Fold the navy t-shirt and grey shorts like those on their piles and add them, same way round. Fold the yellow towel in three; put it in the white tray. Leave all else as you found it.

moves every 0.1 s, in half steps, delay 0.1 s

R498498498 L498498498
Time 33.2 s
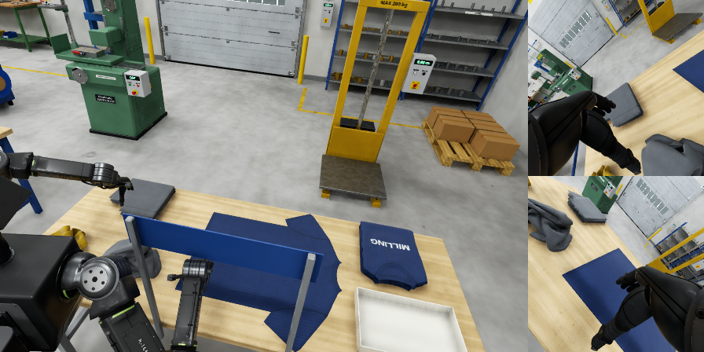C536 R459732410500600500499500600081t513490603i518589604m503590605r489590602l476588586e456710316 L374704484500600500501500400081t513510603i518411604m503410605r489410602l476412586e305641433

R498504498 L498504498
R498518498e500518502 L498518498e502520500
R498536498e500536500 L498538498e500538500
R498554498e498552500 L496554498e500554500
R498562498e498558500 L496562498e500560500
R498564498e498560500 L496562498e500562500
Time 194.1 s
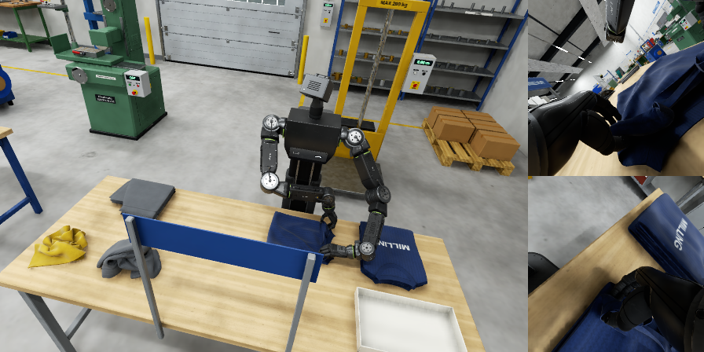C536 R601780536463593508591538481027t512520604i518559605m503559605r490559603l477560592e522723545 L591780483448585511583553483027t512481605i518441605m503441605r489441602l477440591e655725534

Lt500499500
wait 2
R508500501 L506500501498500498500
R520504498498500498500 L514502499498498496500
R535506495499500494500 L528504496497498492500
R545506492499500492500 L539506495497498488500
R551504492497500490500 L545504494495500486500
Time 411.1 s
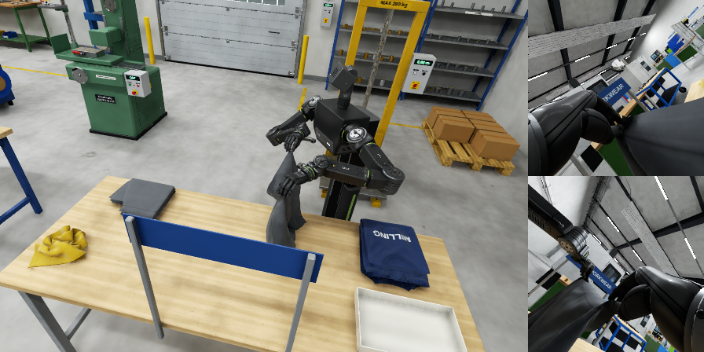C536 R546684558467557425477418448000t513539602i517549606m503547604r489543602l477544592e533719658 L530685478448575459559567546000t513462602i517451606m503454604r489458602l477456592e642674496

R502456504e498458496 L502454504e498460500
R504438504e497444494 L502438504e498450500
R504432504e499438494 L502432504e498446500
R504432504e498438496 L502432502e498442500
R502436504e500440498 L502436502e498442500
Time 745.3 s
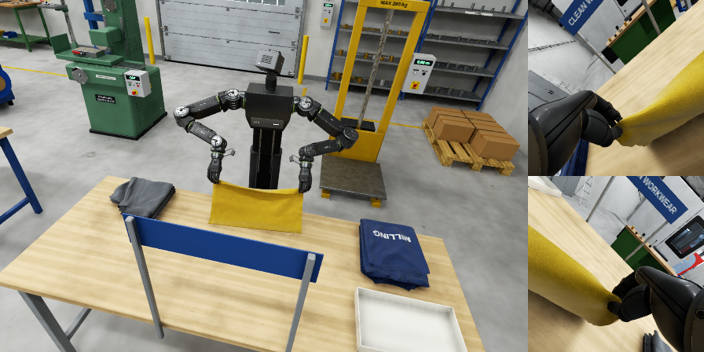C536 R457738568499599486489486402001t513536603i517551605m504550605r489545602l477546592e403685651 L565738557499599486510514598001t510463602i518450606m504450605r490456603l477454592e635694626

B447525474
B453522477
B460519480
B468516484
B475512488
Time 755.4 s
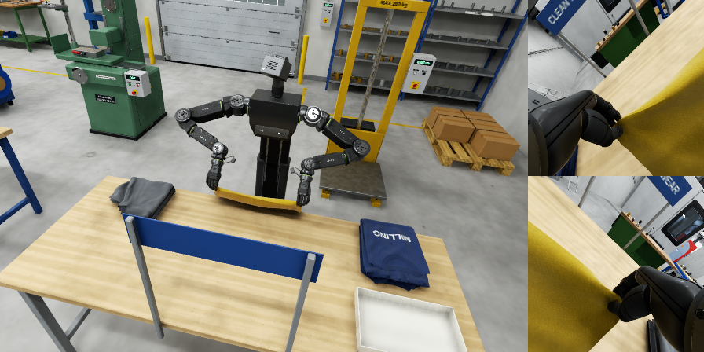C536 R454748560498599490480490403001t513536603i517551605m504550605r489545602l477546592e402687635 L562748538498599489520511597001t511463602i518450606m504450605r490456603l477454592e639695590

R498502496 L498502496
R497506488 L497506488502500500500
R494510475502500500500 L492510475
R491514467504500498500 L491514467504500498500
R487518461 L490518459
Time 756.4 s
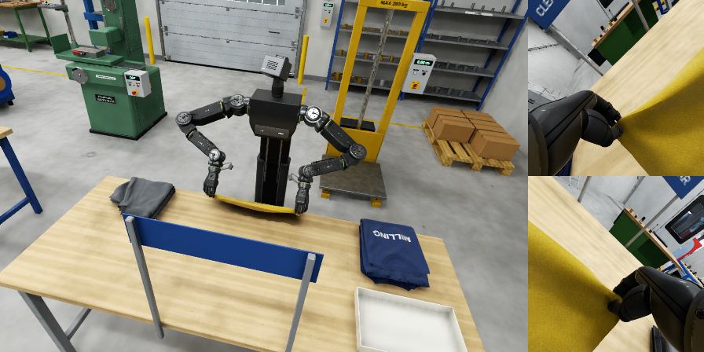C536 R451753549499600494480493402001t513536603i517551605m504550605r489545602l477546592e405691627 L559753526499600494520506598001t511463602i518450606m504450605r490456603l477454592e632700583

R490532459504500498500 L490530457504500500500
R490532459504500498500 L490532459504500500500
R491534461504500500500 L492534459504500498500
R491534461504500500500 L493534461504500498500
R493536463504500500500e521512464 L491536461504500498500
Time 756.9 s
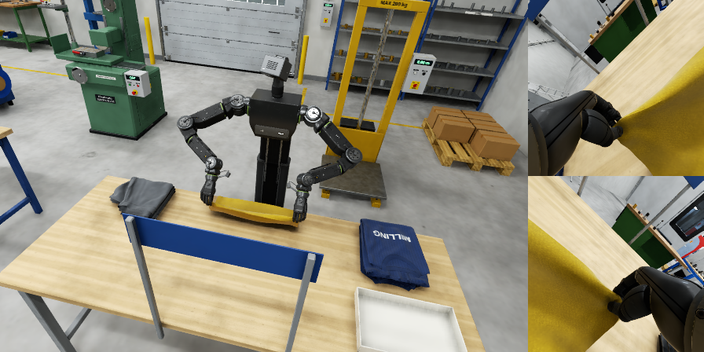C536 R449760540500600497480497402001t513536603i517551605m504550605r489545602l477546592e409694621 L557760518499600497520503598001t511463602i518450606m504450605r490456603l477454592e626704580

R491538463 L493538463
R491538463504500500500 L493540463504500500500
R491540465504500498500 L493540465504500500500
R493542465504500498500 L493542465504500498500e464512479
R493544467504502498500 L493544467504500498500e462512479
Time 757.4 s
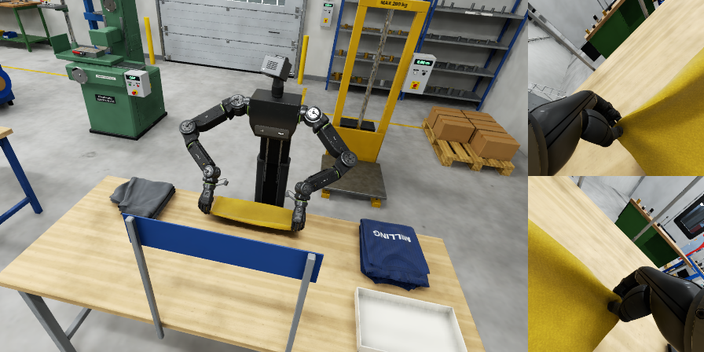C536 R447768533500600500480500402001t513536603i517551605m504549605r489545602l477546592e413697615 L555768510500600501520500598001t511463602i518450606m504450605r490456603l477454592e620707576

R495542469 L495542469
R494540473502500500500 L496540474
R496532480502500500500 L498534480502500500500
R497526486 L497526486
R499516492 L499516492
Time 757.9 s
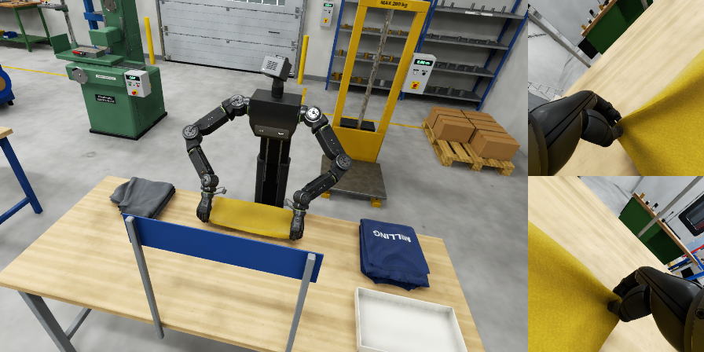C536 R446776527501600503480503402001t513536603i517551605m504549605r489545602l477546592e418700610 L554776505500600503520497598001t511463602i518450606m504450605r490456603l477454592e614709573

hold
hold
hold
L502498502
hold
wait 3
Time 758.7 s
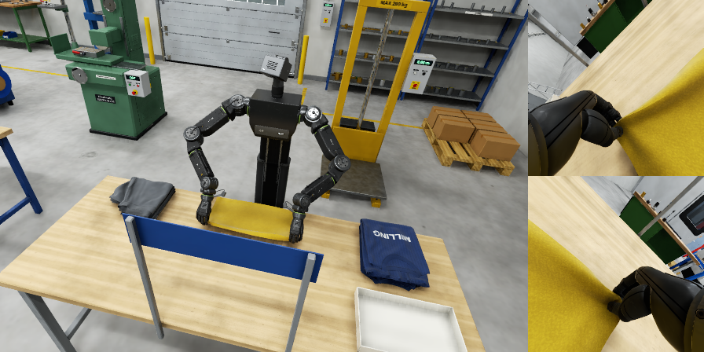C536 R446778526501600503480503402001t513536603i517551605m504549605r489545602l477546592e418701609 L554778504500600503520497598001t511464602i518450606m504450605r490456603l477454592e613710573

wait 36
R500502498 L500502498
R499504494502500500500 L499506494502500498500
R497510486 L497512488
R496514482 L498516482
R496518478502500500500 L496518478502500498500
R496518478 L496518478
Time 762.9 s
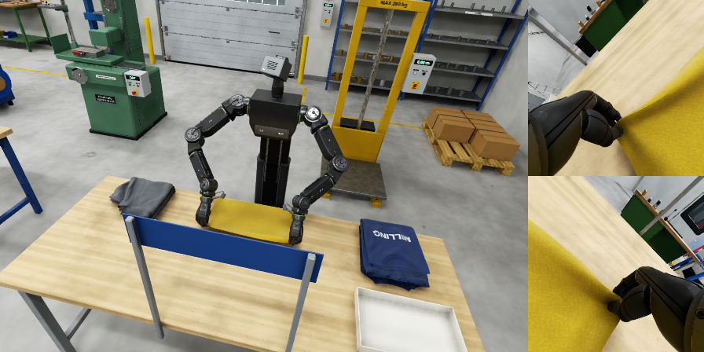C536 R445780523501600504480504402001t513536603i517551605m504549605r489545602l477546592e421702607 L554780501501600504520495598001t511464602i518450606m504450605r490456603l477454592e610710572

R498516482502500500500 L498516482
R497512486 L497512486
R499508492 L499506492500500500500
L498502496
hold
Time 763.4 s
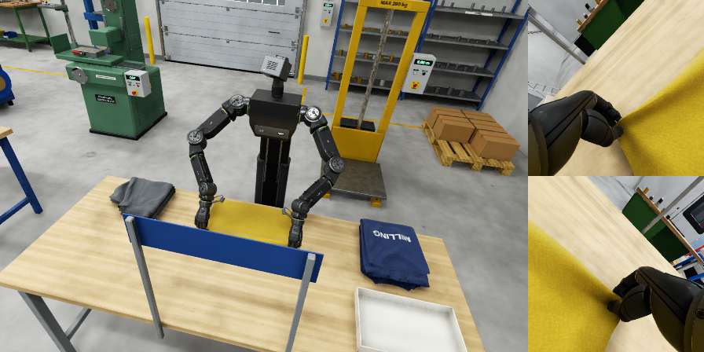C536 R445783520501600505480505402001t513536603i517551605m504549605r489545602l477546592e424703604 L553783498501600505520495598001t511464602i518450606m504450605r490456603l477454592e606711570

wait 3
R500498500t502515493 L500498500
R500498496t501509496i500491497m500497499r500502500l500502500 L500498496t504491496i499509496m500504498r500498500l500498500
R499498490t500494500i501501499m500504500r500509500l499509501 L499498492t502506501i499499499m500497500r500491500l500493500
R497496486t500491501i501501500m500502500r500507500l500506500 L497498488t502508502i499499500m500498500r500493500l500496499
R495496484500502500500t499485501i500507500m500508500r501510500l500507500 L497498484t502515502i499494500m500493500r500491500l499490500
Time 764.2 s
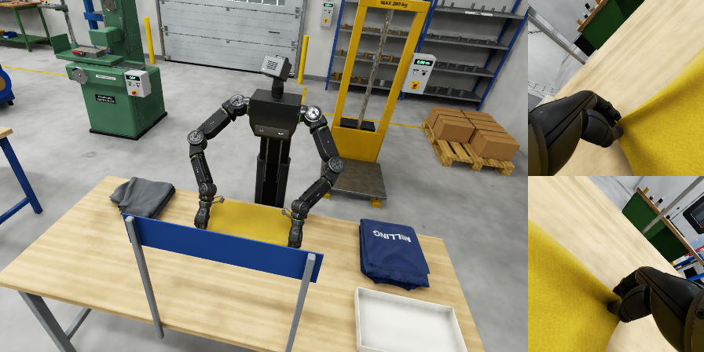C536 R444783519501600505480505402006t513533603i518551605m504551605r489550602l476552592e425703603 L553783497501600505520495598005t511467603i518448605m504449605r490451602l477450592e605711570

R496494482t499480501i500513500m500512500r501511500l500510500 L496496482t501520501i500487500m500488500r500490500l500490500
R498490482t500482501i500516500m500514500r500514500l499514501 L496490482t500519500i500483499m500485500r500486500l500484500
R497486484t500484500i500517500m500515500r500516500l499516500 L495484484t500517500i500483500m500483500r500483500l499482500
R497480488t500488500i500513500m500514500r500513500l501513499 L497480488t500513500i500487500m500486500r500487500l500486499
R499478494r500510500e501484490 L499478494r500489499l502493499
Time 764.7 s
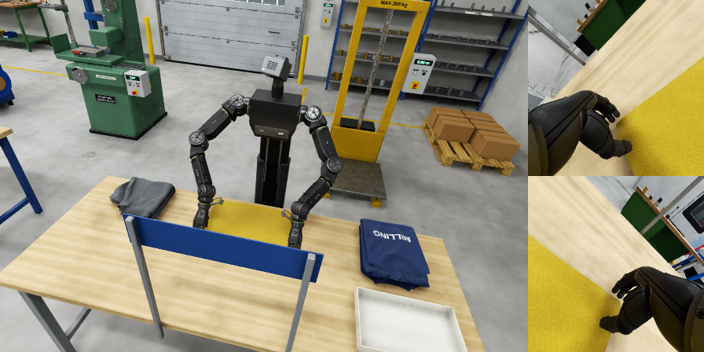C536 R443782515501600505479505402051t512508604i518572605m504570605r490570603l475571593e427703601 L552782493501600505520494598051t513493604i517428605m504429605r490431603l475428592e602710568

R500478498l501504499 L500478498500500500500l502496498
R500476500l500503499 L500478500t500501500
R500476502502500500500 L500476502502500500500r500499500
R500476502 L500476502
R502476502 L500474502
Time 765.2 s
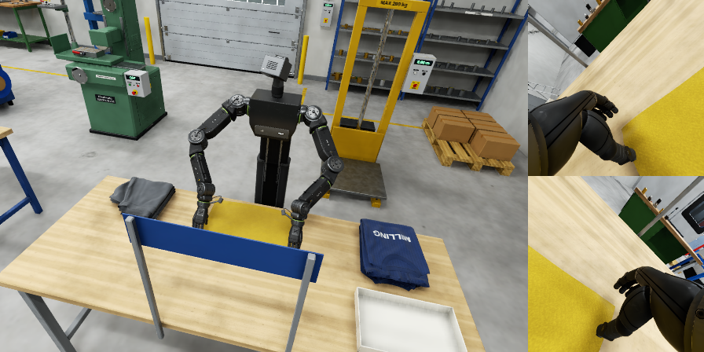C536 R443777515501600506479506402062t512502604i518576605m504577605r489577603l476578591e425700600 L552778492501600506520494598062t512498604i518424605m504424605r490423602l478424591e603708567

R502474502 L502474502
R502474502502500498500 L502476502
R502476502 L502478502502500500500
R500480502 L500480502
R500484502 L500484502
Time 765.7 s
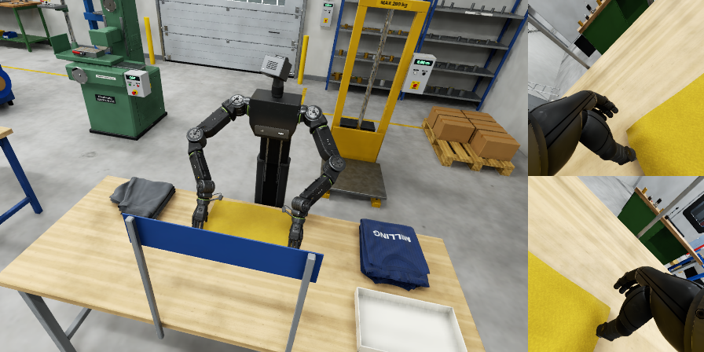C536 R444773515501600507479507402062t512502604i518576605m504577605r489577603l476578591e424697600 L552773492501600506520493598062t512498604i518424605m504424605r490423602l478424591e604707567

L500488502
hold
hold
hold
hold
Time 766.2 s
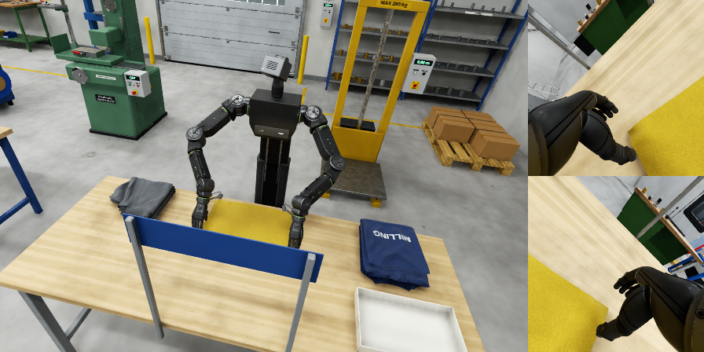C536 R443771515502600507479507402062t512502604i518576605m504577605r489577603l476578591e424697601 L552772492501600507520493598062t512498604i518424605m504424605r490423602l478424591e605706567

R505486510t500503500i500498500m500499500r500497500l500498501 L495486510500504498500t500497500i500501500m500501500r500503500l499500500
R513472517502500500500t501511500i500494500m500497500 L488472517502508498500t500489500i500505500m500503500e507484495
R521452530504498500500t500503500i500498500m500499500 L481452530504512498500t500497500i500502500m500501500e515476491
R529436539506498499500t500499500m500498500 L474436540506518499500t501490500i500506500m500504500
R536422551508498499500i500501500 L473422552508522499500t500503500i500499500m500501500
R539412558510500497500t500501500i500497500m500497500r500498500l500497500 L475410556510524497500t500501500i500502500m500502500r500503500l500501500
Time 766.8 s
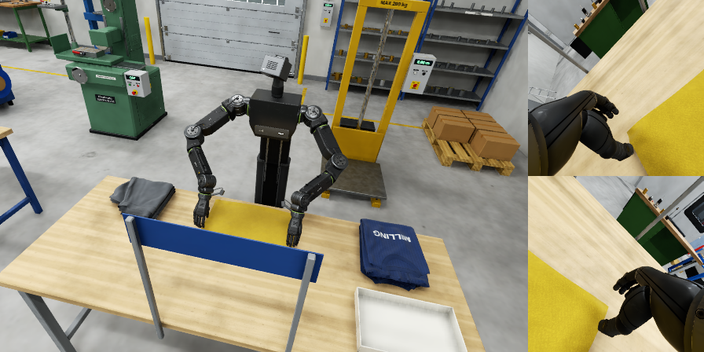C536 R447765519502600509480509402055t513506604i518574605m504574605r489574603l476576591e419693604 L549765496503600509527491596049t513489605i517429605m504427605r490426602l477426592e609702566

R543406562512504497500t500504500i500498500m500499500r500497500e471454515 L481406561512524497500m500502500l500503500
R545406564512508497500t501511500i500494500m500498500 L489406561512522495500l500503500
R543410564514510497500t500502500i500498500m500499500 L495412560512518495500l499497499
R539420562512512497500t500498500i500500501m500498500 L495418556512514495500
R534432551510510497500i500502500 L498432548510512497500
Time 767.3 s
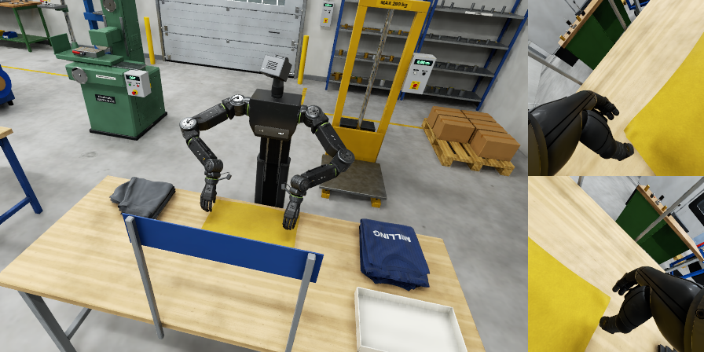C536 R455747530504599516476516404046t513512605i518569605m504572605r490571603l476573591e414685607 L546747508507599515540484590050t513492605i517429605m504429605r490429602l478431593e615695566

R527448540508508499500e494472499 L499448538e512468495
R516468527e498476496 L500468524506506499500e508474495
R509482515
hold
L500496504
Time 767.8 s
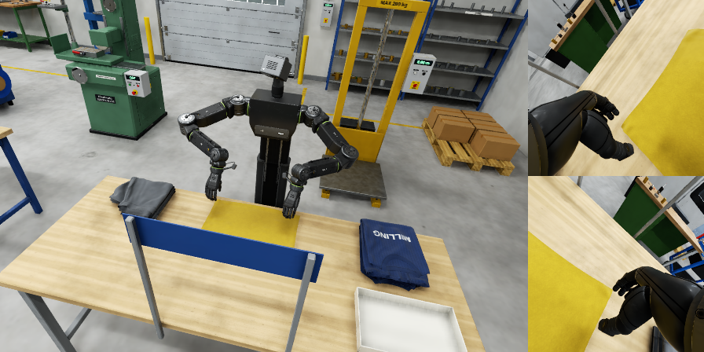C536 R459739537505598519472520406050t513509604i518571605m504571605r490571603l476573591e412681607 L546739513510598518544479588050t513492605i517429605m504429605r490429602l478430593e616691565

hold
hold
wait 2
R502496502 L500494502
R502482502e502484498 L500482502e498484500
R502464502e502466498 L500464502e498464500
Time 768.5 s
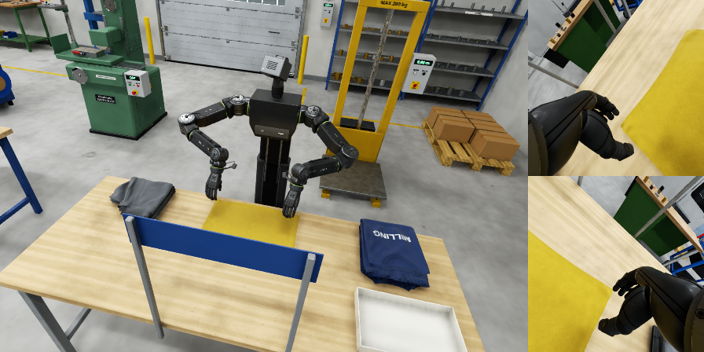C536 R459739537505598520472520406050t513509604i518571605m504571605r490571603l476573591e413681607 L546739513510598519544479587050t513492605i517429605m504429605r490429602l478430593e616690565

R500444502e502446498 L502444502e498446500
R500430504e500438498 L502432502e498436498
R500428504e500436498 L502428502e498438498
R500432502e500440498 L500432502e498440498
R500440502e502444496 L500438502e498444498
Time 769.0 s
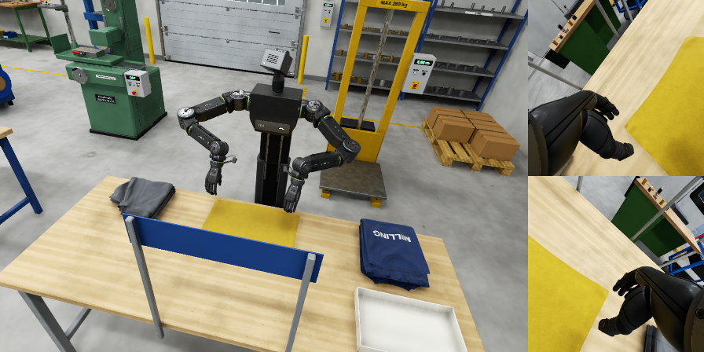C536 R459728537505598520472520406050t513509604i518571605m504571605r490571603l476573591e412669607 L546728513510598519544479587050t513492605i517429605m504429605r490429602l478430593e617679565

R500450502e502450496 L500450502e498448500
R502466502e504460496 L500466502e496460500
hold
hold
hold
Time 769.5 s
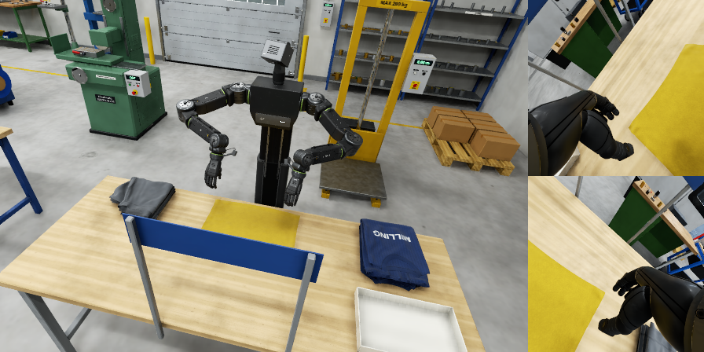C536 R459720537505598520472520406050t513509604i518571605m504571605r490571603l476573591e413662607 L546720513510598519544479587050t513492605i517429605m504429605r490429602l478430593e616672565

hold
R512506503500504500500t500502500i500498500m500499500r500499500l500497500e507496489 L502508500498502500500t500498500i500502500m500502500r500502500l499496499
R524518506498506500500t500503500r500497500e512496483 L504518500496504502500t500497500m500501500r500503500l499500499
R543536510496510502500t500511499i500494500m500497500e523500470 L506536497496506504500t500490499i500505500m500503500l499501499
R559548511494514503500t500501500i500499500m499500500e532498459 L507550495494508503500t500498500i500501500m500501500l500500499
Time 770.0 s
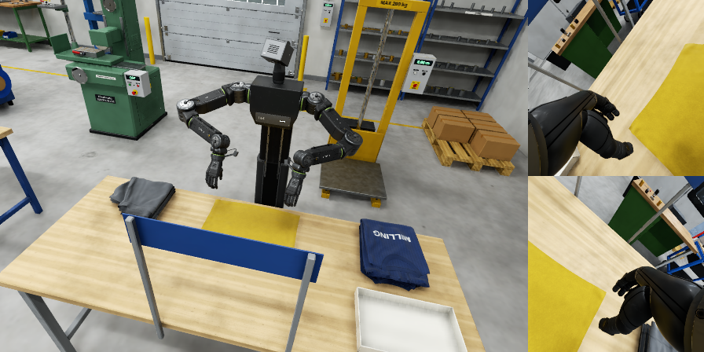C536 R461723537506598519470520407043t513513604i518568605m504570605r490569603l477570591e414662605 L546722513509598517545480587044t513488604i517432605m504431605r490431602l477432593e617673566

R575562513492518503500m500498500e547494442 L507562491493510505500t500491499i500506500m500504500l500498498
R585568513492522503500i500501500e562490429 L509572489492512505500t500503500i500499500m500501500
R591574516492522503500e575496424 L509576489492512505500t500504500
R593576516492524503500e587498421 L509578489492512505500
R593578518492524505500e601502421 L509578489490512505500
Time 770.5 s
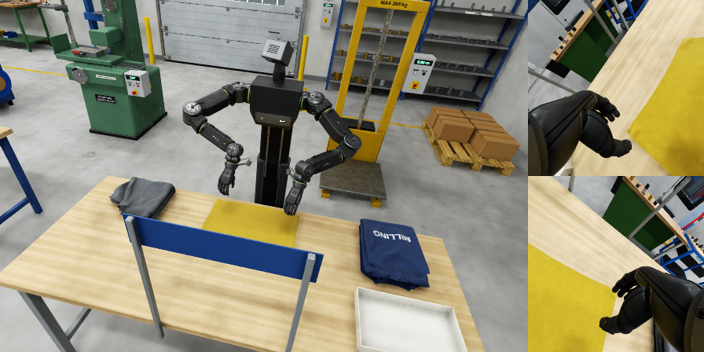C536 R477736539505599513457514411044t513511604i518568605m504568605r490568603l476570591e425661593 L547736510507599512552486584043t513488604i517433605m504432605r490432602l477430592e617678568

R593576516490524505500e609514427 L507578491490514505500
R593576516490524505500e616524436 L507578491489514507500
R591576516490522505500e617536448 L507578491491512507500
R587572516492522503500e612546462 L507574491492512505500
R579566515492520503500 L507568491492510505500
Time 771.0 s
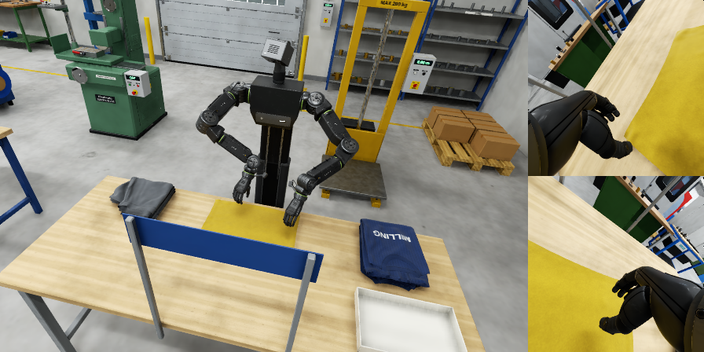C536 R495752541504600507443508418044t513511604i518568605m504568605r490568603l476570591e447666580 L549752507504600506560493580044t513489604i517432605m504432605r490432602l477430592e615684570

R565554514494516503500 L505554492492510503500
R551542513494512501500 L504542496
R531526509 L502524498496504502500
L500512502
hold
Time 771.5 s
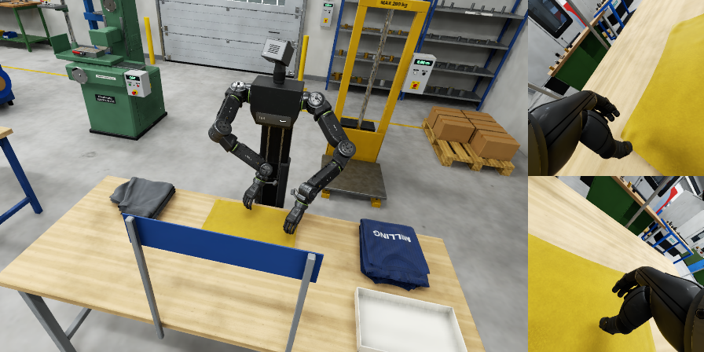C536 R505760543503600503436504423044t513511604i518568605m504568605r490568603l476570591e458674579 L550760506502600503564496577044t513489604i517432605m504432605r490432602l477430592e613687571

hold
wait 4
R496498502 L496496504
hold
hold
hold
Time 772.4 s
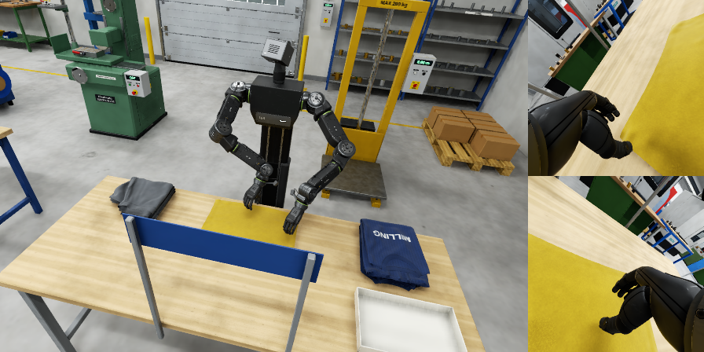C536 R505760543503600503436504423044t513511604i518568605m504568605r490568603l476570591e458674579 L549760506502600502564497577044t513489604i517432605m504432605r490432602l477430592e613687571

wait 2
B500502495
B501505487
B502510477
R500500502 B503514468
B504517459
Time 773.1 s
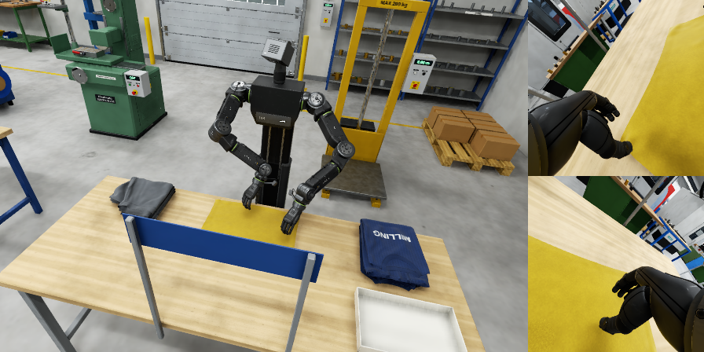C536 R502760543503600503433504426044t513511604i518568605m504568605r490568603l476570591e457674582 L545760504502600502567497574044t513489604i517432605m504432605r490432602l477430592e611687565

B504520451
B505524443
B506527436
B507530430
B508532424
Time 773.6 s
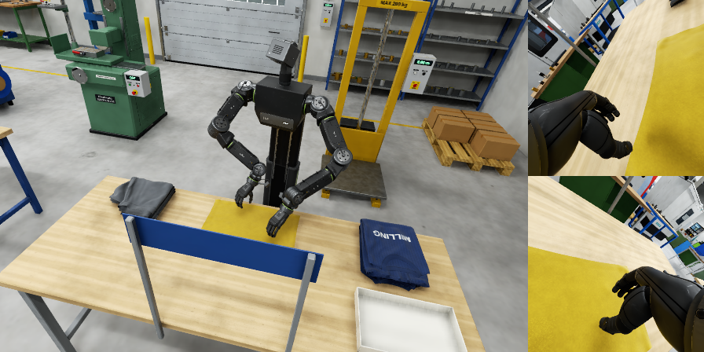C536 R491760545504600502420504441044t513511604i518568605m504568605r490568603l476570591e454674593 L526760499503600502580497560044t513489604i517432605m504432605r490432602l477430592e602687544

B508533420
B509534417
B509535415
B509536413
B509536414
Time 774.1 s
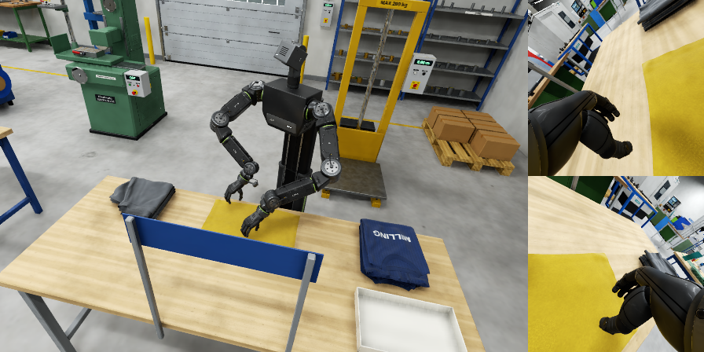C536 R476760552504600501406504466044t513511604i518568605m504568605r490568603l476570591e455674609 L496760498503600501594497534044t513489604i517432605m504432605r490432602l477430592e581687519

B509536415
B509534418
B508533421
B508531426
L500498504 B507529431
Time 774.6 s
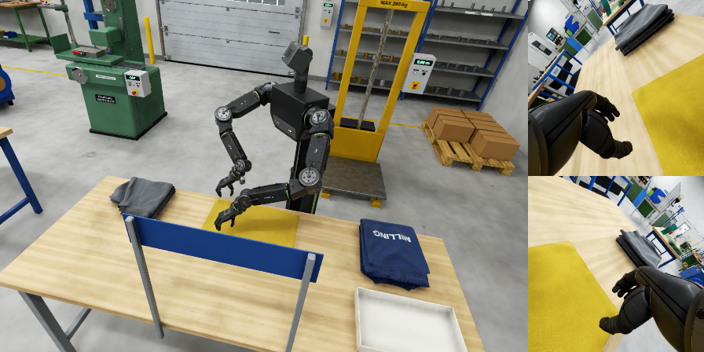C536 R464760563504600500400504495044t513511604i518568605m504568605r490568603l476570591e460674624 L467760506503600500600497505044t513489604i517432605m504432605r490432602l477430592e555687501

B506526437
B505523444
B504520452
B504516461
B503512470
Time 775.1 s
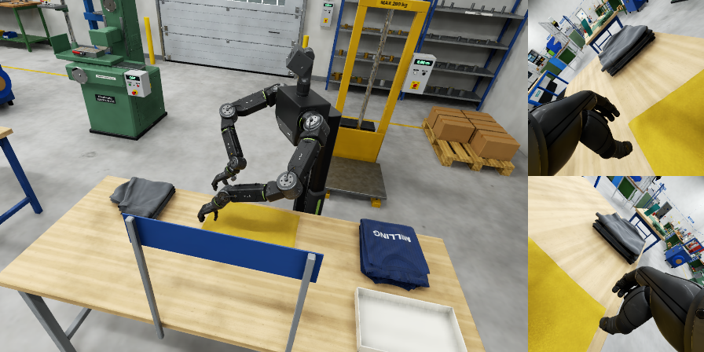C536 R458760573504600499401504516044t513511604i518568605m504568605r490568603l476570591e465674633 L449760516503600499599497484044t513489604i517432605m504432605r490432602l477430592e536687494

B502509480
B500505490
hold
hold
hold
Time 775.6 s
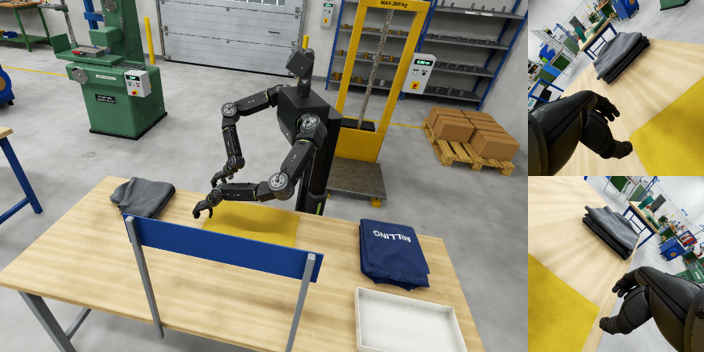C536 R457760575504600499402504521044t513511604i518568605m504568605r490568603l476570591e467674634 L445760519503600499598497479044t513489604i517432605m504432605r490432602l477430592e532687493

hold
hold
hold
hold
hold
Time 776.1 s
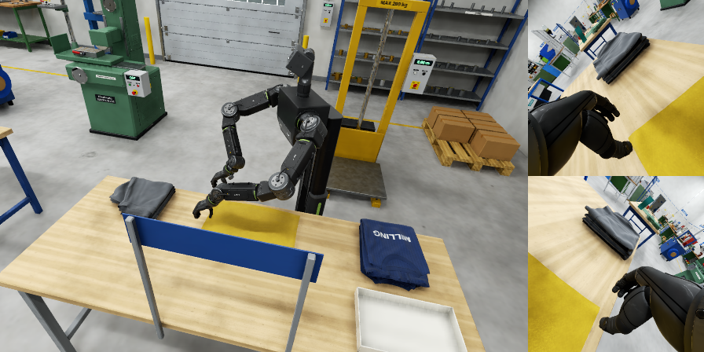C536 R456760575504600499402504521044t513511604i518568605m504568605r490568603l476570591e467674634 L444760519503600499598497479044t513489604i517432605m504432605r490432602l477430592e532687493

R500506502 L502506502
R500516502 L500516502
R498530500 L496530500
R496542500 L494542497
R494552499 L494552497
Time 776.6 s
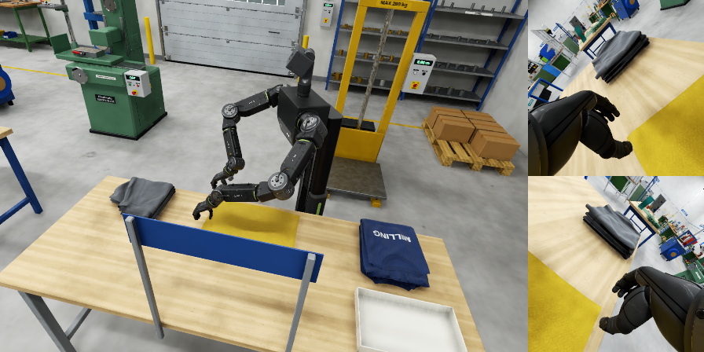C536 R456764575504600499402504521044t513511604i518568605m504568605r490568603l476570591e468676633 L444764519503600499598497479044t513489604i517432605m504432605r490432602l477430592e531689495

R494560499 L492558497
R494564497e524540478 L492562497
R494566497500500502500e528540476 L492562497
R494562497 L492560497
R494556497 L492554497
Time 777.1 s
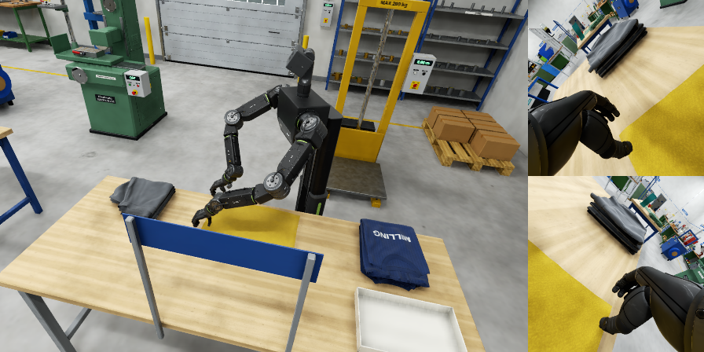C536 R454776574504600499402504521044t513511604i518568605m504568605r490568603l476570591e473684629 L442776518504600500598496479044t513489604i517432605m504432605r490432602l477430592e527694502

R496546500e529542494 L494546497
R498534502e524538500 L496534500
R498522502 L500520500
L502510502
R502504502
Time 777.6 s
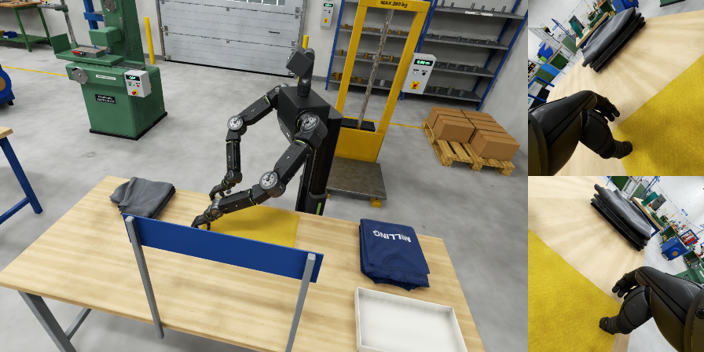C536 R454783574504600499402504521044t513511604i518568605m504568605r490568603l476570591e477690628 L441783517503600499598497479044t513489604i517432605m504432605r490432602l477430592e524697508

hold
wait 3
R502502502 L502500504
R502504502 L502502502
R502506502 L502504502
L504506502
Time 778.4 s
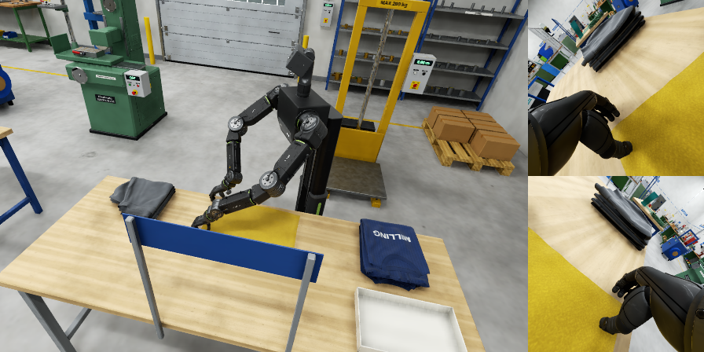C536 R453784574503600499402504521044t513511604i518568605m504568605r490568603l476570591e477691628 L441784517503600499598497479044t513489604i517432605m504432605r490432602l477430592e523697509

R502504502 L504506502
R502506502 L504506502
R502506502 L502504502
R502506502 L502504504
R502506502 L502504504
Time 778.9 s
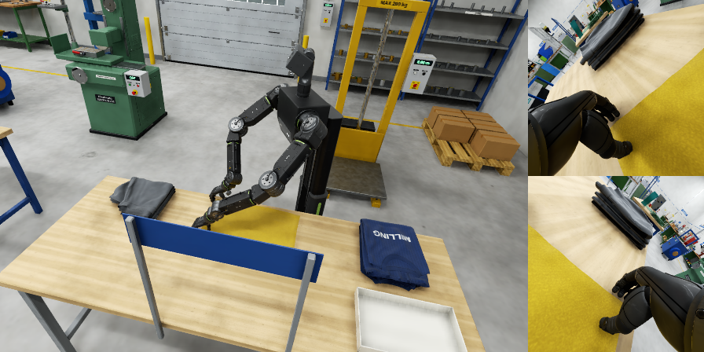C536 R453785574503600499402504521044t513511604i518568605m504568605r490568603l476570591e478692628 L441786517503600499598497479044t513489604i517432605m504432605r490432602l477430592e523698510

R504506502t500502500i500499500r500497500l500497500 L504506502t500498500i500501500m500501500r500505500l500505500
R506506501t500508499i500496500m500498500r500494500l500494500 L508506503t501490500i500505500m500503500r500506500l500506500
R508504501t500502500i500498500r500498500l500497500 L510504501t500495500m500505500r500504500
R508504499t500503500i500496500m500495500r500497500l500497500 L512504501t500497500i500502500m500501500r500504500l500503500
R508504501t500503500i500495500r500495500l500496500 L512504501t501489498i500506499m500503499r500504500l500504500
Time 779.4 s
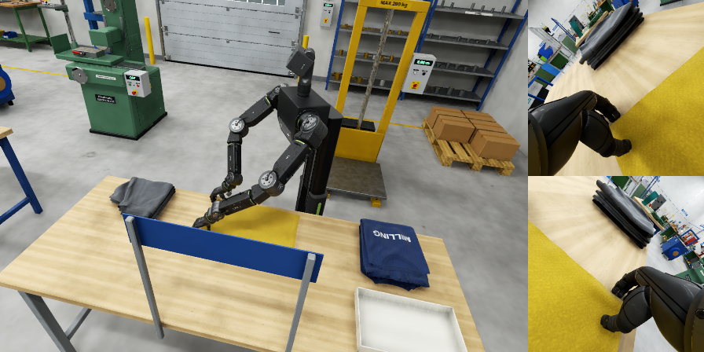C536 R454786574503600499402504521037t513515604i518565605m504566605r490565603l476566591e479693628 L442786517503600499598497479036t513485604i517436605m504436605r490437602l477436592e523699511

R508504499t500503500m500495500 L512502501t502481496i500510498m500505499r500504500
R510502501t500503500i500495500m500495500r500495499l500495500 L512502501t502478495i500512498m500507499l500503500
R510504499i500495500m500496500 L512502501t502483495i500509498m500506499r500503500l500503500
R512504501t500503500i500495500m500495500r500495500l500495500 L512502501t501489497i500507499m500506499r500505500l500505500
R512502501i500495500m500496500 L512502501i500506499m500505499r500505500l500505500
